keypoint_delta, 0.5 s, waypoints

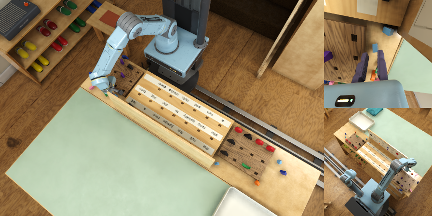R -369 1304 618, 17 99 -3, -22 1 -98, 22. Base. Camera 1342, -6 93 37, 100 6 0

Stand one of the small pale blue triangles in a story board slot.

R500527503500499499498499499
